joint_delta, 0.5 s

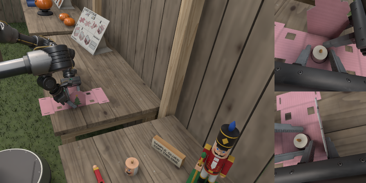R joints 99 -9 -122 115 -69 -39 22, 476 6 17, 57 12 -81, 22 -98 1, 31. L joints 49 38 -59 112 -54 -12 -117, 483 59 21, 17 -75 -64, -98 -22 0, 50. Torso joints 670. Base. Camera 513 -1007 819, 25 78 -57, 97 -24 10

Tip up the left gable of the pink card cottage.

R493499497488505505486501 L491590520540487550497533 B500500500
